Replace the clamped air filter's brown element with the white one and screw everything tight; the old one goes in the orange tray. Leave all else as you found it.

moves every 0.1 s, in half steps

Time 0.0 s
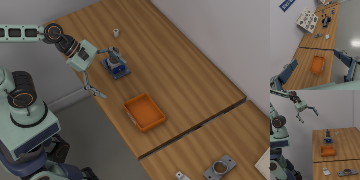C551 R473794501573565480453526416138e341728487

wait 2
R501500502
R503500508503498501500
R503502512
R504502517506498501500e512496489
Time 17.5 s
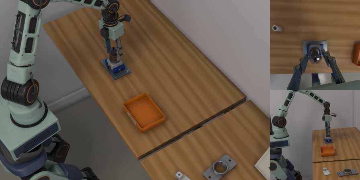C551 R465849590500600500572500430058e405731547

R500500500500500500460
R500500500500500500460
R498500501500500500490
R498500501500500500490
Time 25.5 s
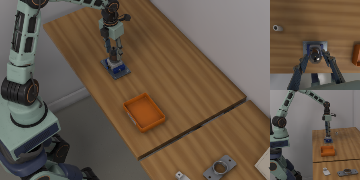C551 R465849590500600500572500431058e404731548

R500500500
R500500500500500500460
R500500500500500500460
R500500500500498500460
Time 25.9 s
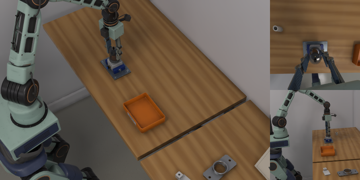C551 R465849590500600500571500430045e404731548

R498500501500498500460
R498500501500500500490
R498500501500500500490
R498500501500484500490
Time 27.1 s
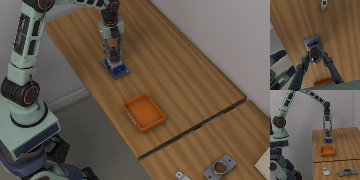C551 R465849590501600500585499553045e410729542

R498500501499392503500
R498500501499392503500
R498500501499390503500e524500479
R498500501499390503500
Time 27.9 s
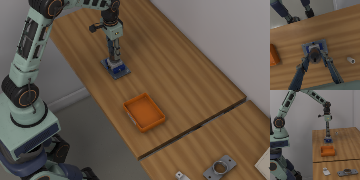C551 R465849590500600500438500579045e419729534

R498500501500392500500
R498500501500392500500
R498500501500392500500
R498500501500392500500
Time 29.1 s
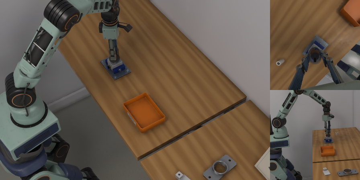C551 R465848590501600501502500400045e432733522

R498500501499390503500
R498500501498400501500
R498500501498418501500
R498498501498444501500
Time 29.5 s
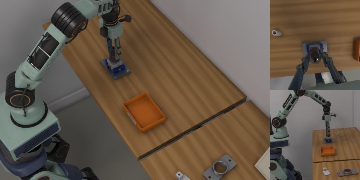C551 R465848590500600500569500427045e438736518

R500494500498474501500
R500492500
hold
hold
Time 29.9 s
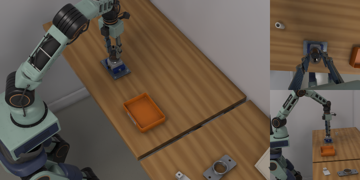C551 R465847590500600500577500436045e439737517

hold
R499482498500508500500
R500464500500518500500
R500446500500544500500
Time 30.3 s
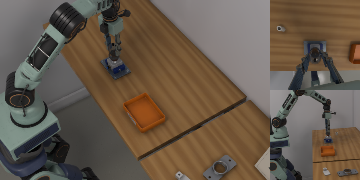C551 R465842590500600500569500428045e437735516

R503442501500570500500
R515446504500586500500
R530460509500592500500
R546482515500596500500
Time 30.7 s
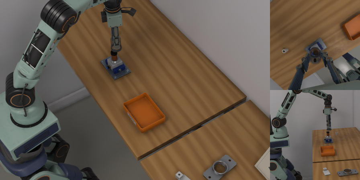C551 R470831592500600501510501401045e430731518

R554502516499598498500
R554518516499600498500
R552524516499600498500
R546528515501598497500
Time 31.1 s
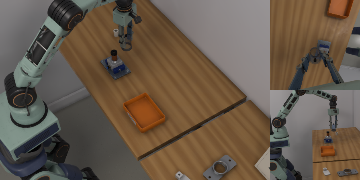C551 R481835595499600500439499421045e434736526

R543534514501600497500
R539538512501600497500
R541540511500600500500
R539542512500598500500
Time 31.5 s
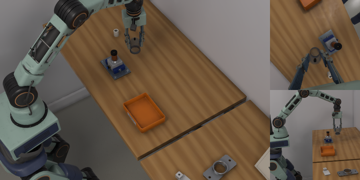C551 R489843597499600500403499476045e437741534

R539544512501598497500
R541546514501598497500
R541548514501598497500e521542532
R533554509499588498500e517540529
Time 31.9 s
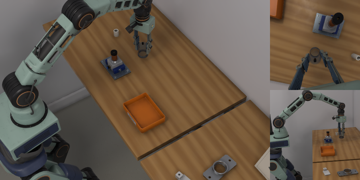C551 R498853600500600500413500549045e441750542

R521556505499576498500
R509542503502544499500
R503524501502514499517
R499508498
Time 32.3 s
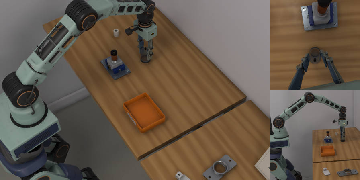C551 R501862601500600500436500577046e443755546

hold
R500500500
hold
hold
R500480500500510500500
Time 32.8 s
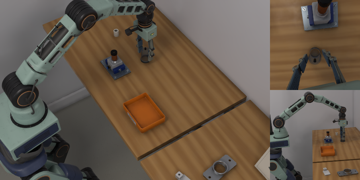C551 R501862601500600500437500577062e443755546

R500458500500524500500
R500442500500552500500
R497440499500578500486
R488440496499594498500
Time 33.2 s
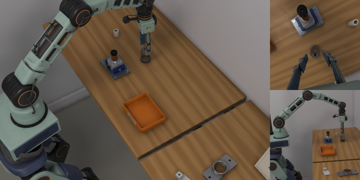C551 R501851601500600500469500595062e439750546

R477448494498596501500
R463464489498598501500
R455478487500598500500
R449484486500600500500
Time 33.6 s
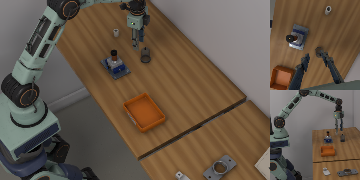C551 R492842598500600501550499586048e429742547

R448486484498600501500
R451488485498598501500
R448486484497598499500
R448488484497598499500
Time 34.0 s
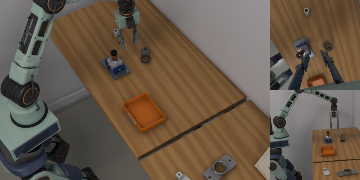C551 R481839595500600500596500528048e418735546

R446490484500600500500
R444490482500600500500
R443494483498598501500
R452512486498590501500
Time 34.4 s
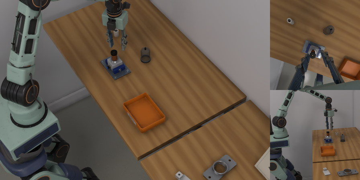C551 R469838591500600501590500456048e406729544

R464530490498578501500
R479536495498550501500
R493532497500518500460
R502520499500504500460
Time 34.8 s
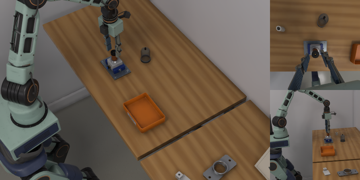C551 R465845590500600500572500430048e403730546

R502506499500500500460
hold
hold
hold
hold
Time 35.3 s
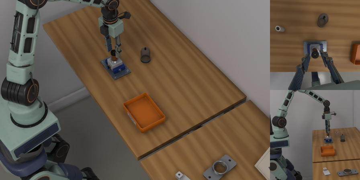C551 R465845590500600500572500430040e403730547

R500500500500500500460
R498500501
hold
hold
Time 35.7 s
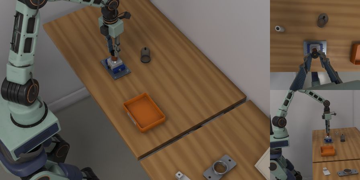C551 R465845590500600500572500430030e403730547

hold
R498500501500472500500
R498500501500440500500
R498500501500414500500
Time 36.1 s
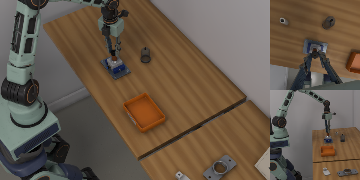C551 R465845590500600500589500454029e404730546

R498500501500398500500
R498500501501390502500
R498500501501388502500
R498500501499390503500
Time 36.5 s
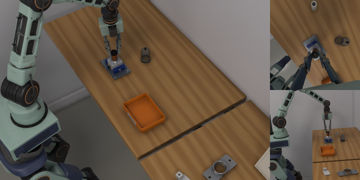C551 R465845590501600500594499535029e408729542

R498500501499390503500
R498500501499390503500
R498500501499388503500
R498500501499392503500
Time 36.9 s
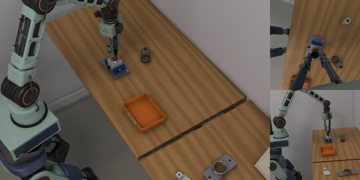C551 R465845590501600500537499593029e411728538

R498500501499394503500
R498500501499392503500e524500482
R498500501499390503500
R498500501498390501500
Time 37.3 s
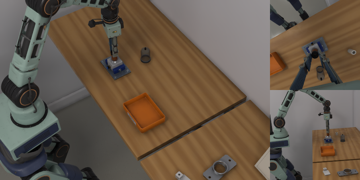C551 R465845590500600500456500590029e416728535

R498500501498390501500
R498500501498392501500
R498500501500390500500
R498500501501390502500
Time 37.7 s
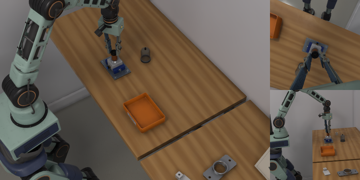C551 R465845590500600500404500528029e419728531

R498500501501390502500
R498500501501392502500
R498500501499392503500
R498500501499390503500
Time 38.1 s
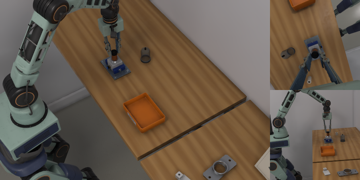C551 R465845590501600500415501447029e423729528

R500500500499390503500
R500500500499392503500
R500500500499390503500
R500500500499392503500
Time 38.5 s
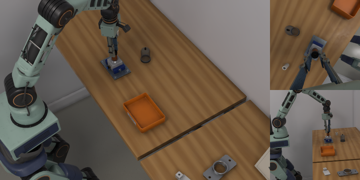C551 R465845590501600500471501404029e427730524

R500500500499392503500
R498500501498390501500e532516479
R498500501498392501500
R500500500498408501500
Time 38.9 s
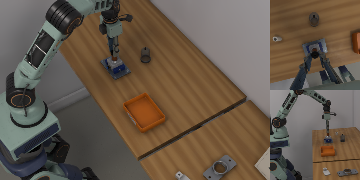C551 R465845590500600500551500414029e433733519

R498500501500430500500
R498500501500460500500
hold
hold
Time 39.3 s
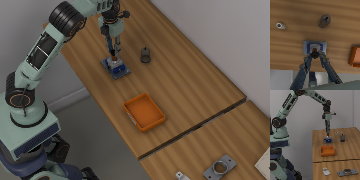C551 R465845590500600500577500436029e436735518

R498500501500500500512
hold
R500500500500502500500
hold
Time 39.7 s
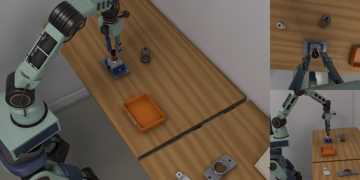C551 R465845590500600500577500436042e436735518

R502500499500506500500
R500500500500530500500
R500500500500558500500
R500500500500582500500
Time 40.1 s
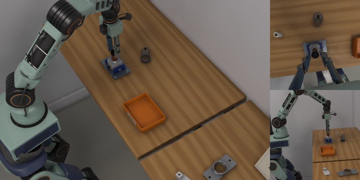C551 R465845590500600500553500415042e434734519

R500500500500600500500
R500500500499608498500
R500500500499610498500
R500498500500608500500
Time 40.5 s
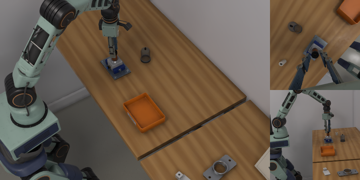C551 R465845590500600500475500403042e429731523

R500500500500610500500
R500500500500608500500
R498500501500608500500
R499500498499608498500
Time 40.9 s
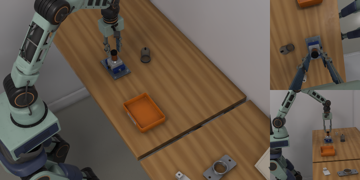C551 R465845590500600500417500445042e424730527

R500500500499608498500
R500500500500610500500
R500500500500610500500
R500500500500608500500
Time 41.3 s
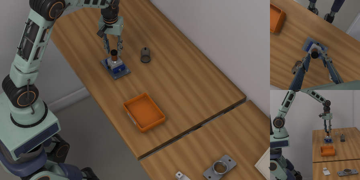C551 R465845590500600500406500534042e420729531

R500500500500608500500
R500500500500608500500
R500500500499608498500
R500500500497608499500
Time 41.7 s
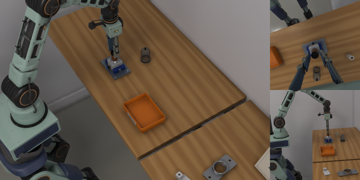C551 R465845590500600500453500588042e416728534

R500500500500608500500
R500500500500610500500
R500498500500608500500
R500500500499608498500
